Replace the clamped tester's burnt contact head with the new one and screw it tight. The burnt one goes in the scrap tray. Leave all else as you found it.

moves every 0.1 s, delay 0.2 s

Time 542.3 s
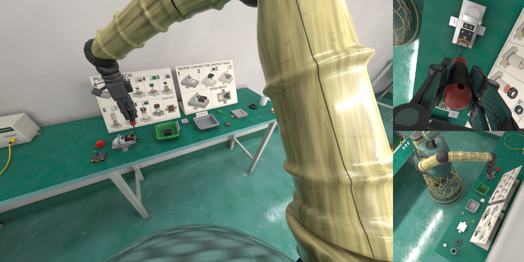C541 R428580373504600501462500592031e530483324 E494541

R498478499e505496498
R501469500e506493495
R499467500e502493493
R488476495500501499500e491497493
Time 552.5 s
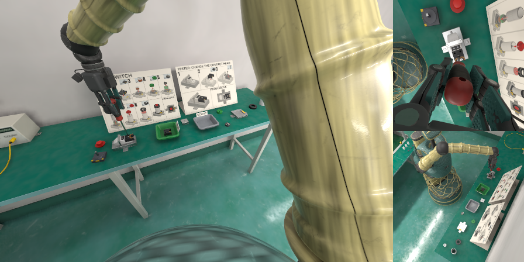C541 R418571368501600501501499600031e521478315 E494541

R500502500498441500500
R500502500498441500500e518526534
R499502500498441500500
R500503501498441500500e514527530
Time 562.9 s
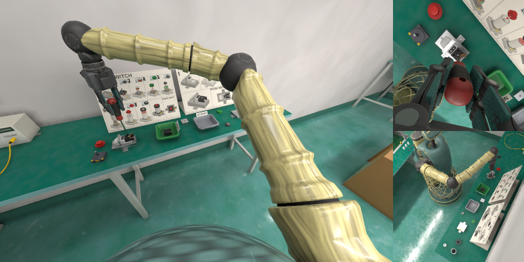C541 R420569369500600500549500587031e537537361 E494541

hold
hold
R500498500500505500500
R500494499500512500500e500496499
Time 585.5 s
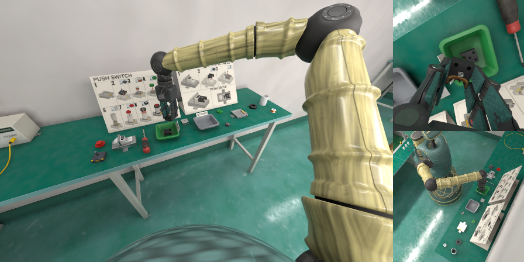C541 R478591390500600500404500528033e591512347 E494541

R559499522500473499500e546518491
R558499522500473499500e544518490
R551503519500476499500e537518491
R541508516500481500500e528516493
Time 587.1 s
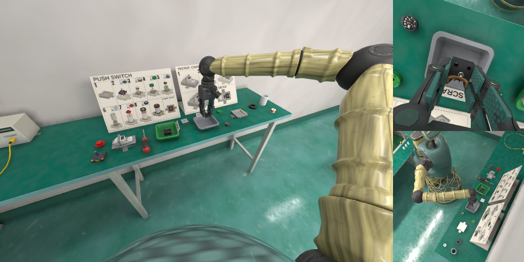C541 R518602408500600500407500464033e619529344 E494541

R500526500e501511504
R500516499
R500508500500500500510
hold
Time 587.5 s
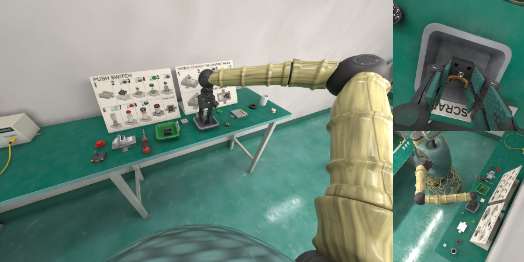C541 R518615409500600500406500465033e618534346 E494541

hold
hold
hold
hold
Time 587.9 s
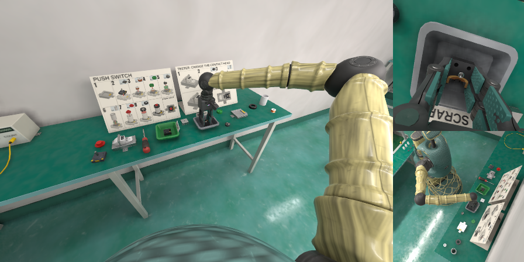C541 R518616409500600500406500465036e618534347 E494541

hold
hold
R498494502
R497488504
R497491505
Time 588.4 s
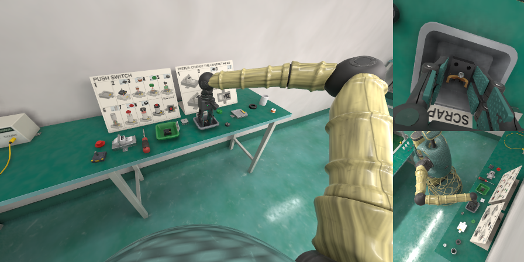C541 R518616409500600500406500465043e618534347 E494541

R498498504
R499501503
hold
hold
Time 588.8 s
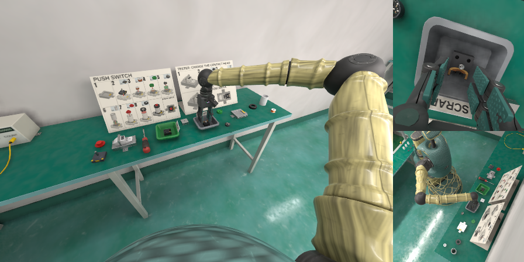C541 R517613411500600500406500465043e616533347 E494541

R500500499500500500460
R500500500500500500460
R500499500500500500461
hold
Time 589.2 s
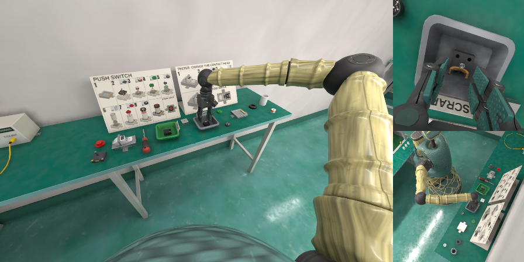C541 R517613411500600500406500465029e616533347 E494541

hold
hold
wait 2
R499495500
R499487500e502497498
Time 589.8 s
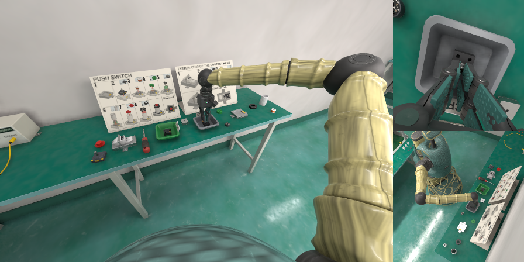C541 R517613411500600500406500465007e617533347 E494541

R499472500e502491495
R497460498500503500500e499484493
R480458490500518500500e487475495
R463465482500535499500e474469498
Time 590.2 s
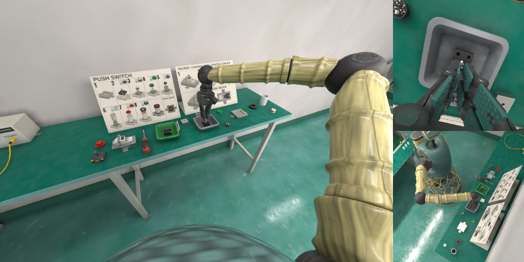C541 R517605411500600500406500465007e617529345 E494541

R454480479500542499500e466471501
R454492478500543500500e466475502
R456498479500543500500e465477501
R455500478500544501500e462477500
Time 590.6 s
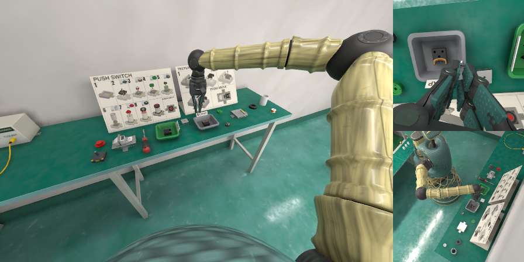C541 R501592404501600500401501516007e603516345 E494541

R453500477500545501500e460476498
R453501477501546500500e457476497
R453504478501546500500e454476495
R463512483500536501500e462484496
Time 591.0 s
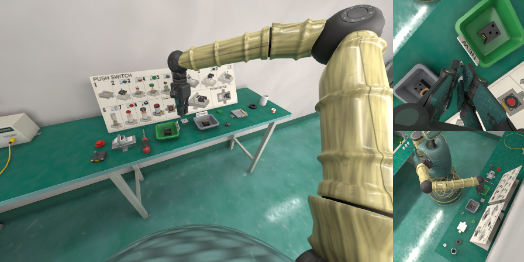C541 R481592394500600500433500574007e585506345 E494541

R479520490500521501500e477496501
R493523496500509501500e490504504
R498520499e497506505
R499512499e499505504
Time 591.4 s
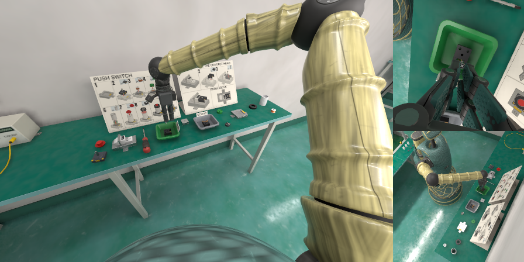C541 R467600387500600500472500596007e573502345 E494541

R500505500500500500500
hold
hold
R500500500
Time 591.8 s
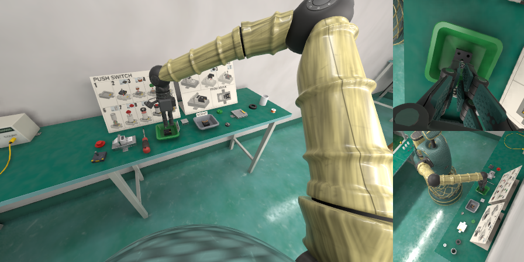C541 R467604387500600500473500596007e572504346 E494541

R501506500
R502513501
R501512501
R500507500
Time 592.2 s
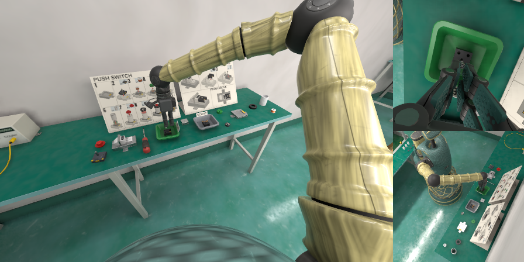C541 R468605388500600500472500596007e572504346 E494541

R500503499
hold
hold
hold
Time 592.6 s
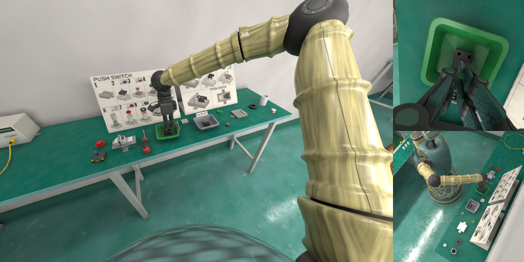C541 R468608388500600500472500596007e572505347 E494541

R500500500
R500501501
R500503501
R500504500e501505503
R500505500
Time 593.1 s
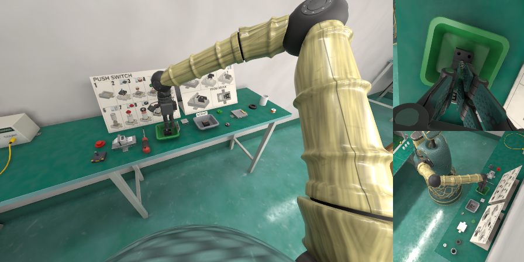C541 R468609388500600500472500596007e572505347 E494541

R500506500
R499506499
R499505499
R500505500
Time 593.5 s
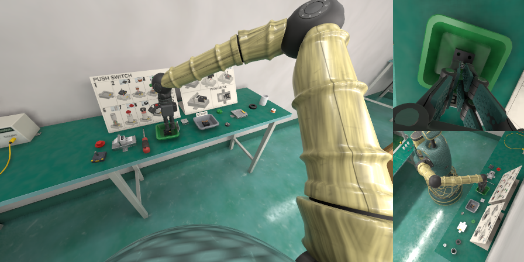C541 R468611388500600500472500596007e572507348 E494541

hold
R500501500
R500500500
hold
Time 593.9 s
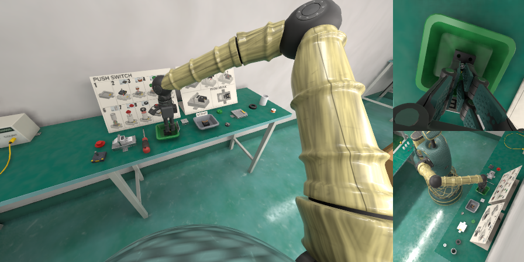C541 R468613388500600500472500596007e571507348 E494541

R500500500500500500535
hold
hold
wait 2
R496501499
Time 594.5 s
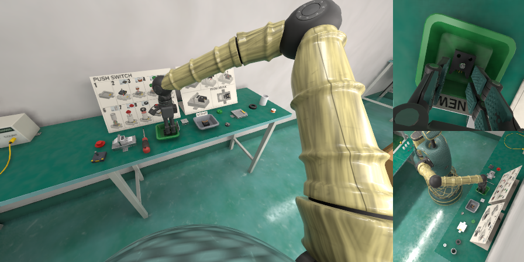C541 R468613388500600500472500596042e571507348 E494541

R492502497
R492504497
R496507499
R499507500e499505503
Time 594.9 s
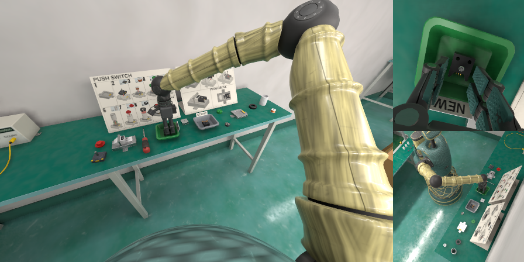C541 R466614387500600500472500596042e569507349 E494541

R500505500e501505503
hold
R500501499
R500501499500500500483
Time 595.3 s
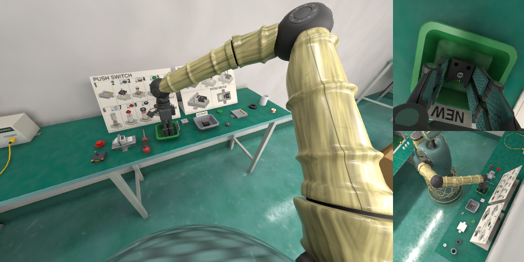C541 R465616387500600500472500596042e569509349 E494541

R500500500
hold
hold
hold
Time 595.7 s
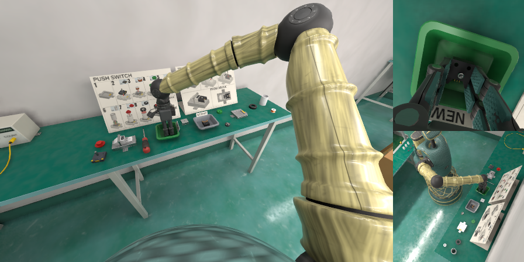C541 R465616387500600500472500596033e569509350 E494541

hold
R499488500
R498474499e503490493
R491458496500499500500e500485490
R481452492e492482489
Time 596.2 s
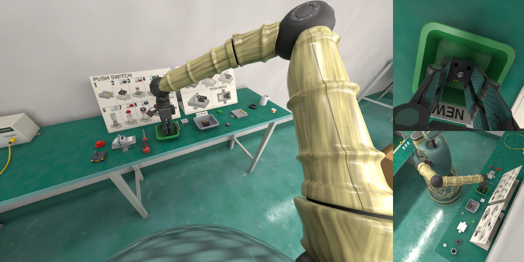C541 R465611387500600500472500596033e569506348 E494541

R463462486500497500500e474486492
R448478480500496500500e459493496
R441491477500496499500e451499498
R440497476500496500500e449502498
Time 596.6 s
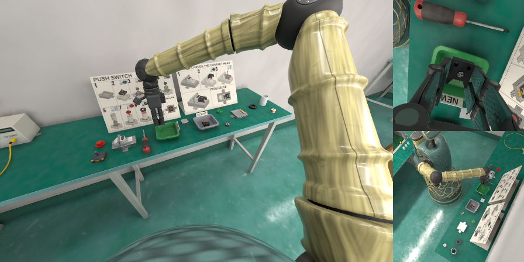C541 R450595381500600500469500595033e559501345 E494541

R442502476500496501500e450505498
R447507479500496501500e453507498
R464519486e467511501
R483528493501499501500e482513505
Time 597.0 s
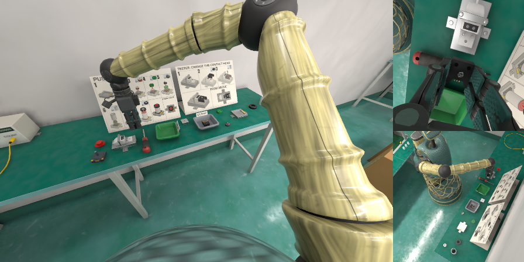C541 R425595371501600499463501593033e537502344 E494541

R496524498
R500514500
hold
hold
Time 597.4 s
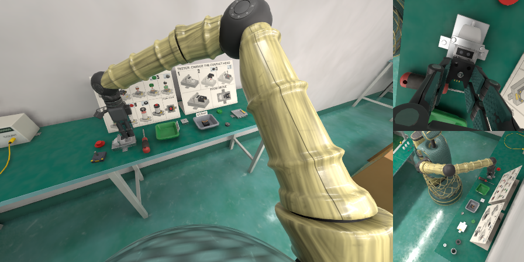C541 R421605370500600500462500593033e532506345 E494541

R501500500
hold
hold
hold
hold
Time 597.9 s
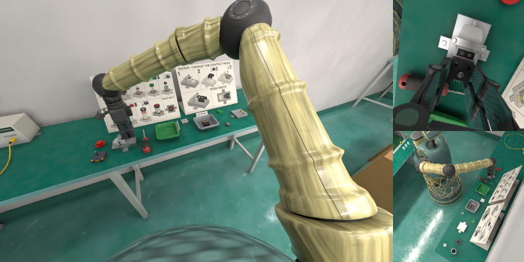C541 R421605370500600500462500593033e532506345 E494541

R500499501
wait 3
R500502500
R500504500
R500506500
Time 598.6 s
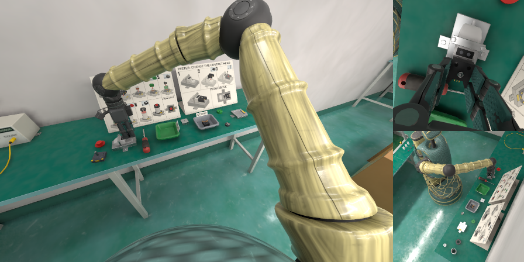C541 R421605370500600500462500593033e532506345 E494541

R500507500
R501505499
hold
R500500500
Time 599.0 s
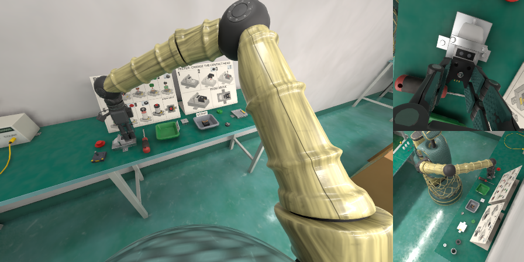C541 R421608370500600500462500593033e531507346 E494541

hold
hold
hold
hold
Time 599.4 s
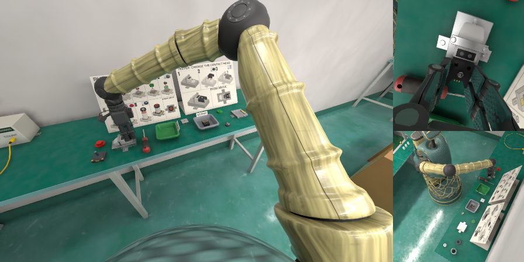C541 R421608370500600500462500593033e531507346 E494541

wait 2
R500502500
R500504500
R500506499e500505503
R500507500
R500504500
hold
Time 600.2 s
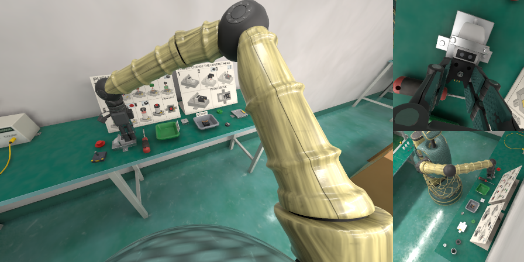C541 R421610370500600500462500593033e531509347 E494541

hold
R500502500500500500520
hold
hold
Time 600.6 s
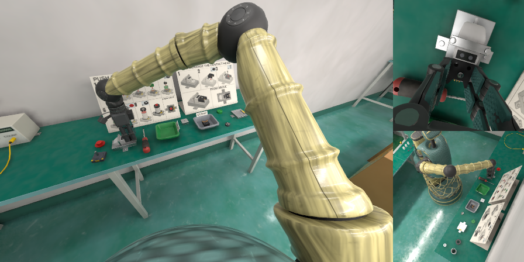C541 R421610370500600500462500593034e531509347 E494541

hold
hold
hold
R500493500
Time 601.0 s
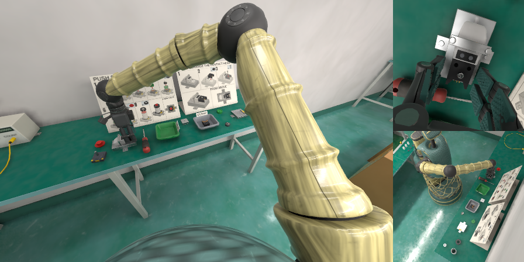C541 R421611370500600500462500593053e531509347 E494541

R500482500
R501475499500491500500e507495499
R503475499500475499500e512502505
R505480500500462499500e515509509
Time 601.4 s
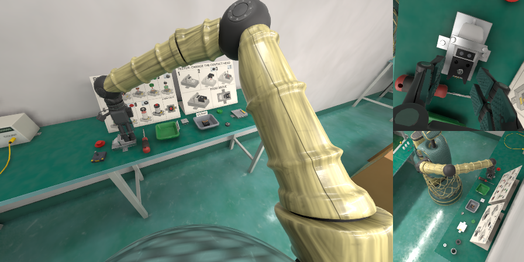C541 R421603370500600500452499588053e533507346 E494541

R506487500499453500500e516514512
R506492499499449500500e515518514
R507494500500449500500e514519514
R507496500500449499500e513519513
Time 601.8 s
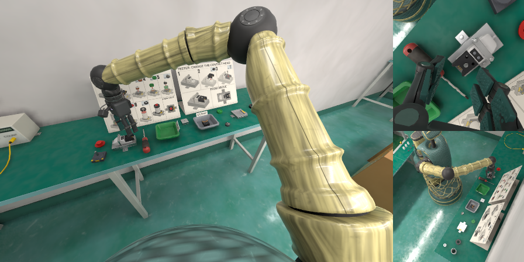C541 R424598370500600500410500544053e540512351 E494541

R507496500500448499500e512519512
R506497499500448500500e511519511
R506497499499448500500e511518510
R506497499499449499500e509518509
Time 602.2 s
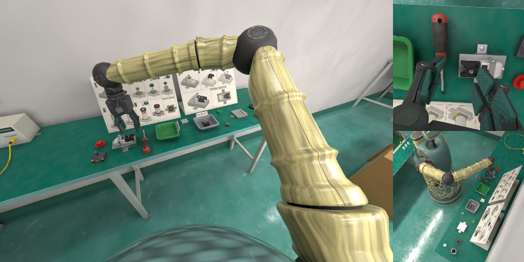C541 R427596370500600501405500468053e546520356 E494541

R506497500500449499500e508518509
R507498500500448500500e509517508
R507498499500448500500e509516507
R506499498500448500500e507517507
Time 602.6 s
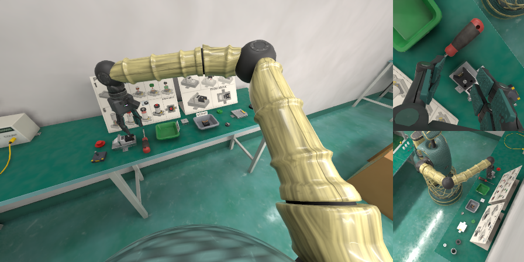C541 R430594370500600500465500406053e550528360 E494541

R506498499500449499500e507515506
R507498500500449499500e507515506
R507498500499448500500e507516506
R506499500499448500500e506515505
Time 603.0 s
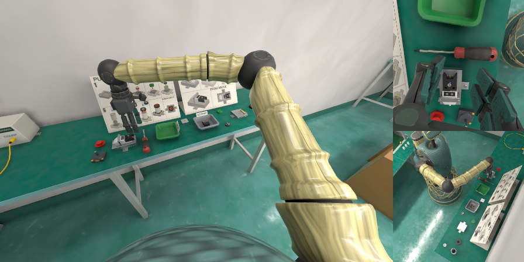C541 R433594369500600500532500405053e553535362 E494541

R506498499500448500500e506513504
R507498499500448500500e506513504
R507497499500449500500e505513504
R506499500500451499500e504514504
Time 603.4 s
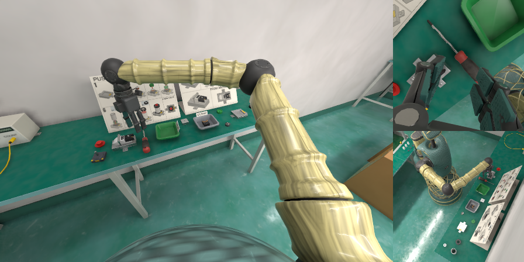C541 R436592369500600500590500456053e556541364 E494541

R505498500500454500500e504511503
R505499499500461500500e504508502
R504499499500471500500e503505501
R502499500500482499500e501504501
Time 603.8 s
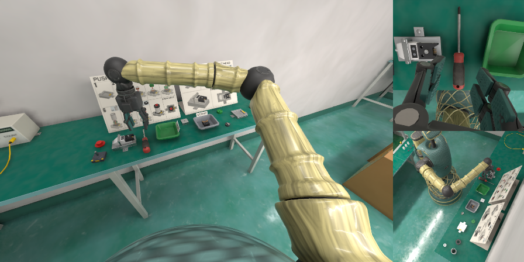C541 R439592369500600500596500528053e559546366 E494541

hold
R500500500500499500500
hold
hold
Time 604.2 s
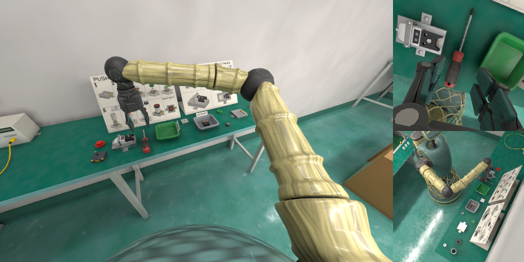C541 R439592369500600500592500538053e559547366 E494541

R501508494
R503518489
R504528485e505514503
R505534483e505519504
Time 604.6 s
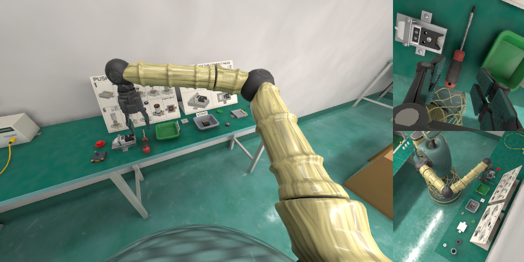C541 R440596367500600500592500538053e560548366 E494541

R504534487e504516503
R502529493e502513502
R500526497e500514502
R500525499e501516503
